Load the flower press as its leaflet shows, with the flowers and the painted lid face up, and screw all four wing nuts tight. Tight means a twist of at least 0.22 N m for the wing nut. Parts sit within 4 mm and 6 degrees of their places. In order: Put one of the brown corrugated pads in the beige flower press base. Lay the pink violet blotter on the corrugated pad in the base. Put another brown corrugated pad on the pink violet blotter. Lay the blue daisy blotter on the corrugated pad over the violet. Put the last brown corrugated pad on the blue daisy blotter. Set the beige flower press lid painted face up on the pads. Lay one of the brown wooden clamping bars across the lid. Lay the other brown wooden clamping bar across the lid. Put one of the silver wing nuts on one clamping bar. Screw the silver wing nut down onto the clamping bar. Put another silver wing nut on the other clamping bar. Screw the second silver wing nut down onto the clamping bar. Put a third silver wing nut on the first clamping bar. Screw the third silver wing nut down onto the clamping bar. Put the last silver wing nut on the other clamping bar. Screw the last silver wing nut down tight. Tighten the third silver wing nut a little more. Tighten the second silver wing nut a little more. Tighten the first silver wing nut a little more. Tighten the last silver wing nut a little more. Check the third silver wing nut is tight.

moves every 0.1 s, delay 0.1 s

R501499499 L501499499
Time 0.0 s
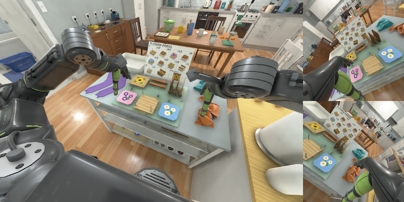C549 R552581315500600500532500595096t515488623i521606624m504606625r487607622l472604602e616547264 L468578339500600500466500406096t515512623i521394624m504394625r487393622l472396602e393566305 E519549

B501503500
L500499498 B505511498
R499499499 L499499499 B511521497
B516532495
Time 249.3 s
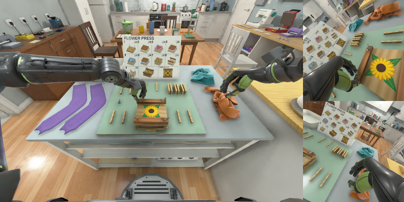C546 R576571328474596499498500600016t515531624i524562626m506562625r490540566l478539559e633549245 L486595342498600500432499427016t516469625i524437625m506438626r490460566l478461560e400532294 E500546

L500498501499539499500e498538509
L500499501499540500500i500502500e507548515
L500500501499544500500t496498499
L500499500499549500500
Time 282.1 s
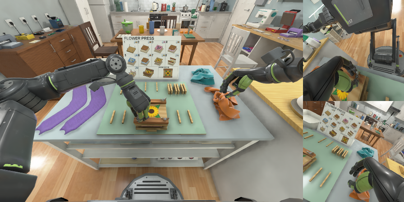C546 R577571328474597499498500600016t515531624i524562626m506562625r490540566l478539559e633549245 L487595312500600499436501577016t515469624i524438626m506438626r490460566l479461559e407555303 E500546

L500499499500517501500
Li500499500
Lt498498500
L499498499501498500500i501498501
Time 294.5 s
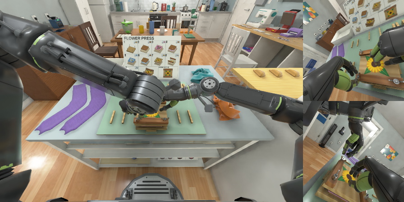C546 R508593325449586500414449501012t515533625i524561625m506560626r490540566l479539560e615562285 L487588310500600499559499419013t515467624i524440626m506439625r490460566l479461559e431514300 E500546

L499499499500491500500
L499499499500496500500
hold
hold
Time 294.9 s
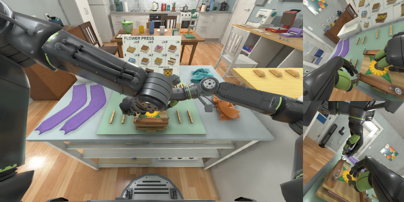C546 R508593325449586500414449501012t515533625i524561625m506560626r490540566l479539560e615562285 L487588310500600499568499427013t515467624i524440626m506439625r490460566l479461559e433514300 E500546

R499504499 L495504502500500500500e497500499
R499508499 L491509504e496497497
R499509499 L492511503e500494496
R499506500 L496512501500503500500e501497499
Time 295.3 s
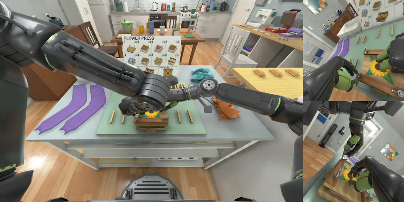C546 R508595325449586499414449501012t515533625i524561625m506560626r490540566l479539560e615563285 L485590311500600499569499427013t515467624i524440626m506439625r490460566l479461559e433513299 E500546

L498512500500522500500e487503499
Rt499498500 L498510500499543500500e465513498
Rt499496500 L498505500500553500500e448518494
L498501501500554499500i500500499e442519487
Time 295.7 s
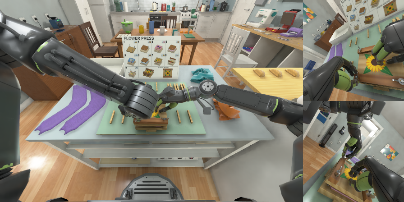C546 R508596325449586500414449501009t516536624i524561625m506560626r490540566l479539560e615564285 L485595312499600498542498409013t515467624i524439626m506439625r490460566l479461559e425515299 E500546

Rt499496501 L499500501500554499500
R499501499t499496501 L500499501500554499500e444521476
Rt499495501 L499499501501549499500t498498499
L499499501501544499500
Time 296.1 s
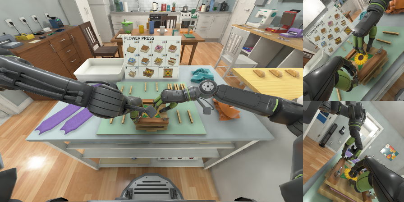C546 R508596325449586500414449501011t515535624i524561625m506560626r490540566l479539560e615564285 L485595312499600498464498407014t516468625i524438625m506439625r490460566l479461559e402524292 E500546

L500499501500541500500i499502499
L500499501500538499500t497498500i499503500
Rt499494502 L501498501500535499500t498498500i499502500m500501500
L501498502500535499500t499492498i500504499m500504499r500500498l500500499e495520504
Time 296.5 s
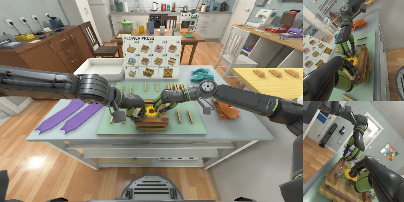C546 R508596325449586500414449501011t515535623i524561625m506560626r490540566l479539560e615564285 L485596312499600499413499451013t516467624i523439626m506439625r490460566l479461559e391531286 E500546

L501499501499538499500t500489496i500505498m500505498r500500497l500500497e498535511
Rt499494502 L501499501499540499500t499492498i500503499m500503499l501500497e504545517
L502499500499544500500t499495499r500500497e513542522
R500502499t499493501 L503499499499549500500t499498500m500499501r500500497l501499498
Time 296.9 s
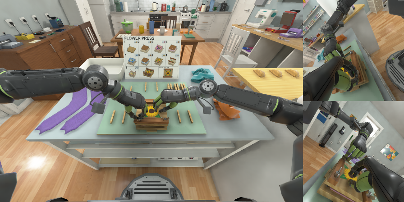C546 R508596325449586500414449501011t515534624i524561625m506560626r490540566l479539560e615563285 L486595313499600500400499498007t517464624i524440625m506444624r490460564l479461557e391543290 E500546

L503499498499553500500t498500500i500502500m500498501
L503499497498555500500i500501500r500499499l500499499e539510528
L502499496498556500500t498501500l500500501
L501499497498556500500r500499501e547501524
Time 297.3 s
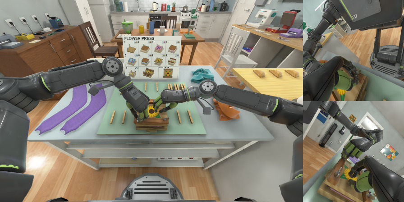C546 R508597325449586500414449501011t515534624i524561625m506560626r490540566l479539560e615564285 L486596313500600500426500567009t516465624i524440625m506442625r490460561l479460555e403552301 E500546

Rt498492502 L500497498t499500500m500499500r500500502l500501502
L500491499500489501500
L498486500501458500500r500500502
Rt498490502 L497485501501445500500l501500501e456490475
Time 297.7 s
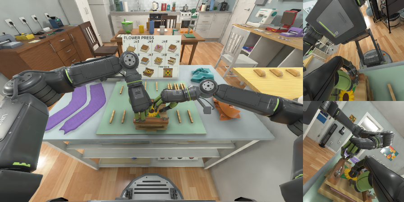C546 R508596325449586500414449501011t515535624i524561625m506560626r490540566l479539560e615563285 L487593312499600499448501585010t515466624i524440625m506441625r490459563l478461557e408551303 E500546

L498488501500442500500t500501500i500499500m500498501r500500502l500500502e457484471
L499492501500443500500r500500502l500500502e463484471
L498495500500446499500e470484472
L498497499500452499500e478481476
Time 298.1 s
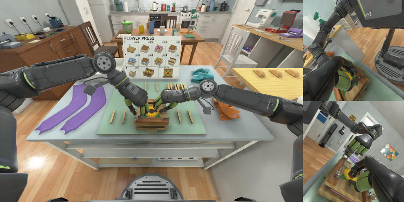C546 R508596325449586500414449501012t515533625i524561625m506560626r490540566l479539560e615563285 L486590313499600499402499518012t515466624i524439625m506439626r490459565l478461559e393544292 E500546

L499498499500457499500
Rt499491501 L499498499501459500500
L499498498500459500500
L500499498500459500500
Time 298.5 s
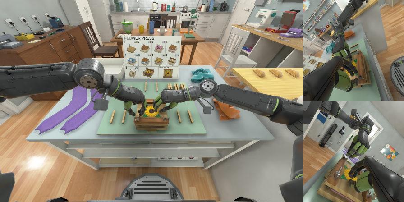C546 R508596325449586500414449501012t515533624i524561625m506560626r490540566l479539560e615563285 L485589313499600499410499456012t515467624i524439625m506439626r490459566l478461559e389536286 E500546

L500499499500458500500e516475506
L499499499500456500500
L499499498500454500500
Rt500491502 L500499498500450501500e547474522
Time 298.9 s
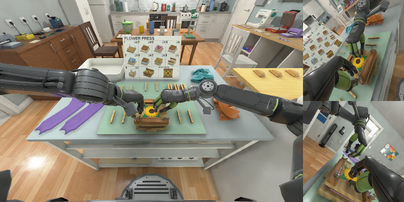C546 R508596325449586500414449501013t515533624i524561625m506560626r490540566l479539560e615563285 L485589313500600498447499416012t515467624i524439625m506439626r490459566l478461559e395529289 E500546

L501499498500446501500
L501500497500444501500e561477520
L501501497500447501500
L500503497500456501500
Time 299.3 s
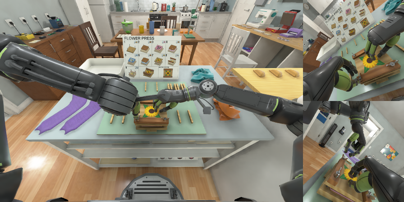C546 R508596325449586500414449501012t515533624i524561625m506560626r490540566l479539560e615563285 L485589312501600499530499405012t515467624i524439625m506439626r490459566l478461559e422517299 E500546

L500506497500466501500e535492506
L500511498499480501500e525489500
L500514499500497500500e511496500
L499511500500519500500e489502499
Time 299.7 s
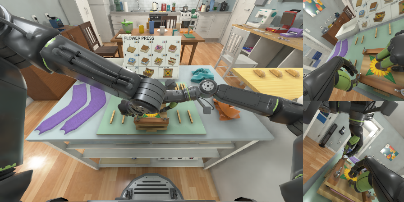C546 R508596325449586500414449501012t515534624i524561625m506560626r490540566l479539560e615563285 L485593311500600499566499425012t515467624i524439625m506439626r490459566l478461559e432514300 E500546

Rt499490502 L498505500499537500500e469507497
L498500500499545500500e455513494
L498499500500547499500
L499499501500547499500i500501500
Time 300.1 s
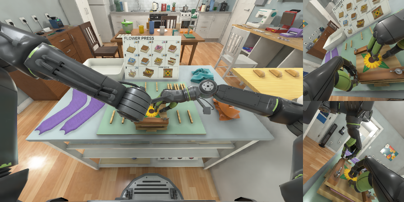C546 R508596325449586500414449501012t515533624i524561625m506560626r490540566l479539560e615563285 L485595312499600498518498402014t516468625i524439625m506439626r490459566l478461559e416519298 E500546

L499500501500547499500t498499500e449517479
L500500501500547499500
L500499501501544499500
L499499501501527499500t497498499
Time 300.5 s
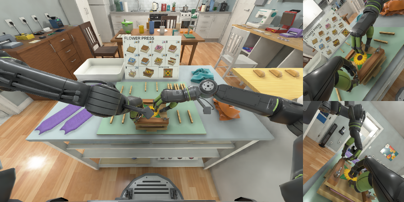C546 R508596325449586500414449501013t515533624i524561625m506560626r490540566l479539560e615563285 L485595312499600498451498413014t516468625i524438626m506439626r490459566l478461559e397527289 E500546

Li500502500
L500499501500502500500
hold
Lt496498499i500502499
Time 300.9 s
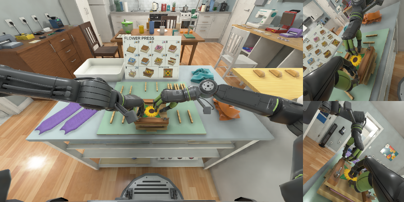C546 R508596325449586500414449501013t515533624i524561625m506560626r490540566l479539560e615563285 L485595312500600499438499422013t516468625i524439626m506439626r490459566l478461559e395528288 E500546

L499499500500501500500
L499499500500511500500
L499499501499522500500t496498499e490504492
L499499501499527500500i499502499
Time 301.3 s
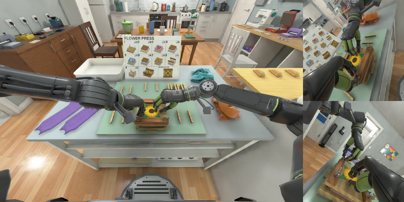C546 R508596325449586500414449501013t515533624i524561625m506560626r490540566l479539560e615563285 L485595312499600499429499430013t515467624i524439625m506439626r490459566l478461559e392529286 E500546

L500499501500526500500
L500499501500517499500t496498500
hold
hold
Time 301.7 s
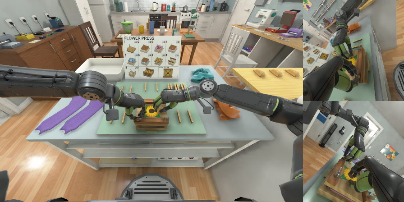C546 R508596325449586500414449501013t515533624i524561625m506560626r490540566l479539560e615563285 L485595313499600499412499453012t515467624i523440625m506439626r490459566l478461559e391531286 E500546

Rt499491501 Li500501500
L500499501500502500500
L501499501500512500500t497499499
Rt499492502 L501499501500522500500i500501500e500508504
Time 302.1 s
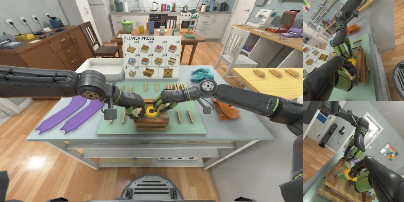C546 R508596325449586500414449501013t515533624i524561625m506560626r490540566l479539560e615563285 L485595313499600499411499455012t514467625i523440625m506439626r490459566l478461559e391531286 E500546

L501499501500527499500
L502499501500526499500
L501499500500517499500t498498500
Rt500492501
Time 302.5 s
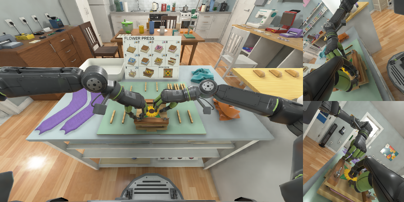C546 R508596325449586500414449501013t515533625i524561625m506560626r490540566l479539560e615563285 L486595313500600499401500488013t514467624i523440625m506439626r490459566l478461559e391537288 E500546

hold
Rt500493501
L501499500500502500500t498498499
L501499500500512500500
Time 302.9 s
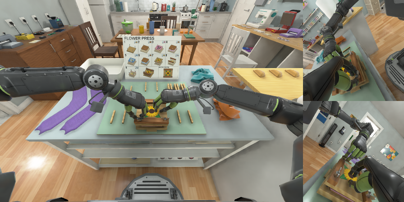C546 R508596325449586500414449501013t515533624i524561625m506560626r490540566l479539560e615563285 L486595313500600499400500495013t514467625i523440625m506439626r490459566l478461559e391538289 E500546

L501499500500522500500e510508511
L502499500500527500500
L502499500500526500500t499498499i501500500
L501499500500517500500
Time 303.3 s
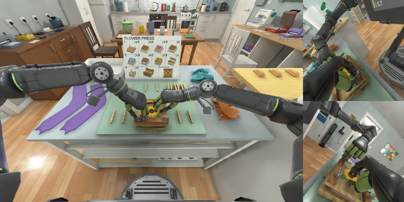C546 R508596325449586500414449501013t515533624i524561625m506560626r490540566l479539560e615563285 L486595313500600499404500529013t515467624i524440625m506439626r490459566l478461559e395542294 E500546

hold
hold
Li499501500
Rt499494502 L501499499500502500500t497498500
L501499499500512500500
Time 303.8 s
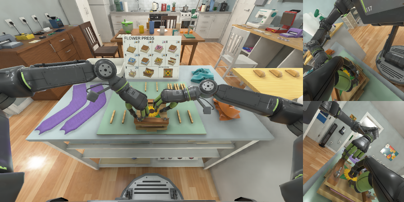C546 R508596325449586500414449501013t515533624i524561625m506560626r490540566l479539560e615563285 L486595313500600499406500535013t516467624i524439626m506439626r490459566l478461559e397543295 E500546

L501499499500522500500e515504512
L501499499500527500500
L501499499500526500500
L501499499500517500500
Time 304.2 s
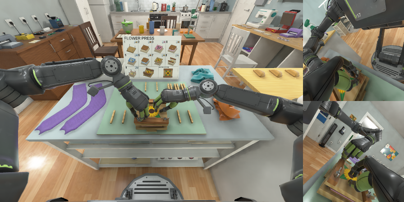C546 R508596325449586500414449501012t515534625i524561625m506560626r490540566l479539560e615563285 L487595313500600499421500562013t515467625i524439626m506439626r490459566l478461559e403545300 E500546

Lt497498499
Li500501499
Rt499492501
L500499500500502500500
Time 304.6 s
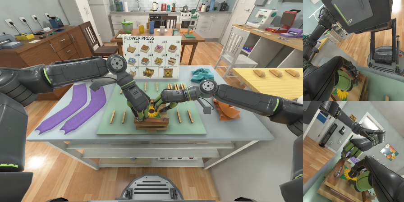C546 R508596325449586500414449501012t515534625i524561625m506560626r490540566l479539560e615563285 L487595313500600499428501569013t515467624i524439625m506439626r490459566l478461559e404546301 E500546

L501499499500512500500
L501499499500522500500i500502500e518499510
Rt499493501 L501499499500527500500t497498499
L501499498500527500500
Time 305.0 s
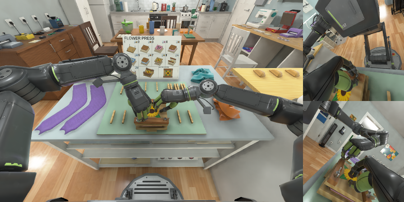C546 R508596325449586500414449501012t515533624i524561625m506560626r490540566l479539560e615563285 L487595313500600499444501583013t515467624i524439625m506439626r490459566l478461559e408546303 E500546

L500499498500517500500
L500499499500506500500
hold
hold
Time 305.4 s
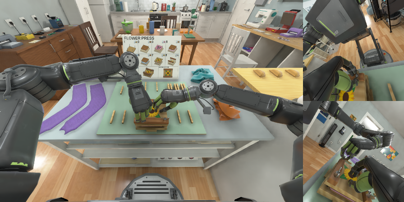C546 R508596325449586500414449501012t515533624i524561625m506560626r490540566l479539560e615563285 L487595312500600499462501592013t515467624i524439626m506439626r490459566l478461559e414547306 E500546

L500496500500488500500
L499494500501475500500e479493489
Rt498493502 L499492500501470500500e475491486
L499492500500467500500i500499500e474492484
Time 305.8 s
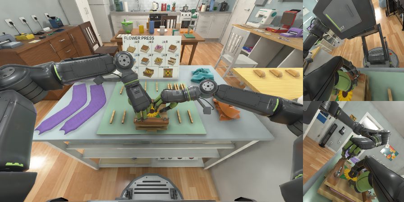C546 R508596325449586500414449501012t515533624i524561625m506560626r490540566l479539560e615563285 L487594313500600500437500578011t512466624i524441625m506439626r490459566l478461559e407544302 E500546

L498491501500458499500t501500500e467490477
L497489501500449499500t502501501e465483471
L497491500500448500500
L497494499500452500500t502501501
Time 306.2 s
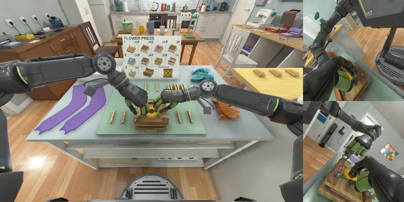C546 R508596325449586500414449501012t515533625i524561625m506560626r490540566l479539560e615563285 L486590313499600499402499519012t514466624i524440625m506439626r490459566l478461559e395538292 E500546

Rt499493501 L498496499500456499500e486472476
L498497499500461499500e495468480
L498498498500464500500
L499498498500464500500
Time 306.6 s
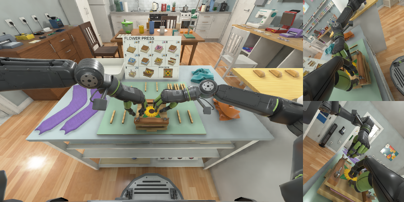C546 R508596325449586500414449501012t515533624i524561625m506560626r490540566l479539560e615563285 L485589313499600499408499460012t515467625i524440625m506439626r490459566l478461559e391526283 E500546

L499499498500464500500e508485499
L499499498500463500500e508500509
L499499499500462500500
L499499499500458500500
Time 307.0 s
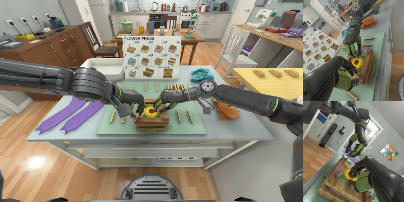C546 R508596325449586500414449501012t515533624i524561625m506560626r490540566l479539560e615563285 L485589312500600499437499423012t515467625i524440625m506439626r490459566l478461559e394523284 E500546

Rt499493501 L500499498500454500500
L500499498500449500500
L500499498500445500500e560475518
L501499497500443501500
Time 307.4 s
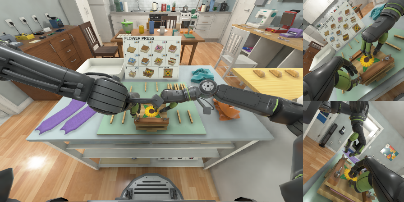C546 R508596325449586500414449501012t515533624i524561625m506560626r490540566l479539560e615563285 L485589312501600499512499401012t515467625i524440625m506439626r490459566l478461559e415512293 E500546

L501500497500444501500
L501501497500451500500e546494508
L501504497499461500500
Rt500492502 L500508498499473500500
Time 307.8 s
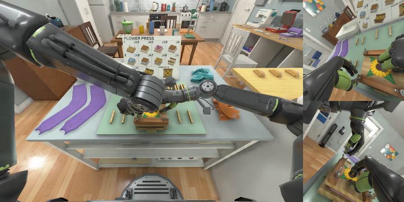C546 R508596325449586500414449501012t515534624i524561625m506560626r490540566l479539560e615563285 L485589311501600500570500429012t515467625i524440625m506439626r490459566l478461559e432509296 E500546

L499514499
L497514499499506501500
L495510499499525501500e483509504
L496504500499538501500
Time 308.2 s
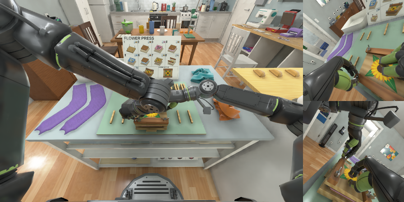C546 R508596325449586500414449501012t515534624i524561625m506560626r490540566l479539560e615563285 L484595311499600499575499434012t515467625i524440625m506439626r490459566l478461559e437511299 E500546

L499500501500542500500
L501498501501543499500
L500498501501543499500t499499499e456507488
L499499501501533499500
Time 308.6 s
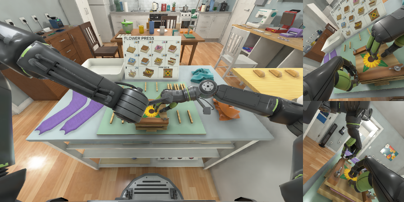C546 R508596325449586500414449501012t515533624i524561625m506560626r490540566l479539560e615563285 L485595312499600499514499401015t516469625i524439625m506439626r490459566l478461559e418515296 E500546

Rt499492501 L499499500500516500500
L500499499500504500500t498497499
Lt497497499i500501500
Rt499493502 Lt497496499
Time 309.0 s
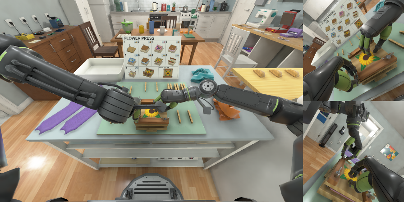C546 R508596325449586500414449501012t515533624i524561625m506560626r490540566l479539560e615563285 L485595312500600499500499400015t516469625i524439626m506439626r490459566l478461559e414516295 E500546

Li500502500
hold
L499499500t497496499
L499499500500503500500i500502499
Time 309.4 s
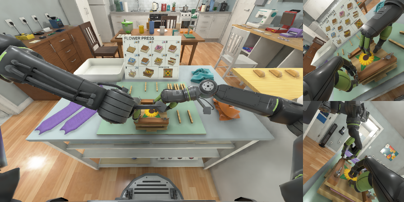C546 R508596325449586500414449501012t515533624i524561625m506560626r490540566l479539560e615563285 L485595312500600499500499400014t516468624i524439626m506439626r490459566l478461559e414516295 E500546

L499499500500514500500
L499499500500524500500t498495499
L499499501500528500500e470510487
L499499501500525500500
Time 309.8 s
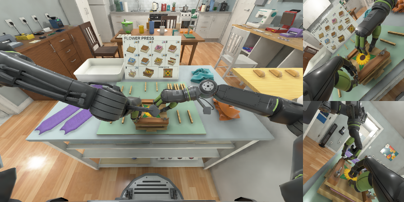C546 R508596325449586500414449501012t515534624i524561625m506560626r490540566l479539560e615563285 L485595312499600499471499404013t515468625i524440625m506439626r490459566l478461559e405520292 E500546

Rt499492501 L499498501500514499500
hold
L499499500500501500500
hold
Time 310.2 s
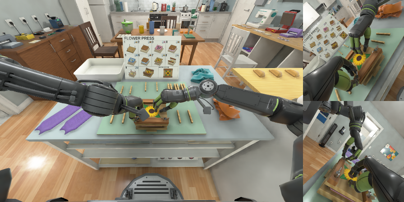C546 R508596325449586500414449501012t515533624i524561625m506560626r490540566l479539560e615563285 L485595312500600499459499409013t515468625i524439625m506439626r490459566l478461559e401521290 E500546

Lt497495498
L500499500500503500500
L500499501500513500500
L500499501500523500500
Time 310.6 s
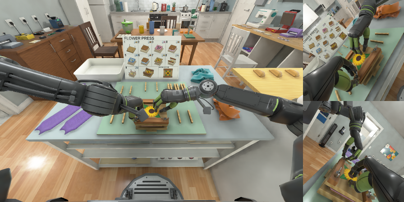C546 R508596325449586500414449501012t515533624i524561625m506560626r490540566l479539560e615563285 L485595312500600499452499413013t515468624i524440625m506439626r490459566l478461559e399522289 E500546

L500499501500528500500e482508489
L500499501500525500500
L500498501500514499500t497495499
L500498501500505499500
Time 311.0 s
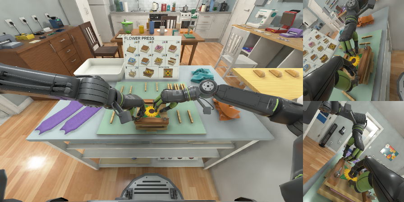C546 R508596325449586500414449501013t515533624i524561625m506560626r490540566l479539560e615563285 L485595312500600499426499432013t515467624i524439625m506439626r490459566l478461559e394525286 E500546

hold
Li499501500
Rt500493502 L500499500500503500500
L500499501500514500500
